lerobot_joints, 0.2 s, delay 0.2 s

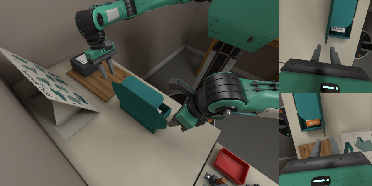R joints 63 47 -52 81 84 -94 -60, 673 -328 202, 1 31 -95, 100 -3 1, 30. L joints 81 19 -81 75 90 -79 -37, 682 1 203, 0 -32 -95, -100 3 -1, 29. Torso joints 763. Base. Camera 956 38 626, -53 -36 -77, -63 78 6
{"right_j1.pos": 63.1, "right_j2.pos": 46.7, "right_j3.pos": -52.3, "right_j4.pos": 81.0, "right_j5.pos": 84.4, "right_j6.pos": -94.4, "right_j7.pos": -60.5, "right_grip.pos": 27, "left_j1.pos": 80.6, "left_j2.pos": 18.8, "left_j3.pos": -80.6, "left_j4.pos": 75.0, "left_j5.pos": 90.4, "left_j6.pos": -78.6, "left_j7.pos": -37.2, "left_grip.pos": 26, "t1.pos": 763.4, "forward.pos": 0.0, "left.pos": 0.0, "turn_left.pos": 0.0}

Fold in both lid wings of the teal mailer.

{"right_j1.pos": 59.7, "right_j2.pos": 45.3, "right_j3.pos": -54.6, "right_j4.pos": 80.7, "right_j5.pos": 82.8, "right_j6.pos": -89.3, "right_j7.pos": -59.4, "right_grip.pos": 0, "left_j1.pos": 76.8, "left_j2.pos": 17.0, "left_j3.pos": -82.0, "left_j4.pos": 73.3, "left_j5.pos": 87.5, "left_j6.pos": -75.1, "left_j7.pos": -36.5, "left_grip.pos": 0, "t1.pos": 764.1, "forward.pos": -0.1, "left.pos": 0.1, "turn_left.pos": 0.0}
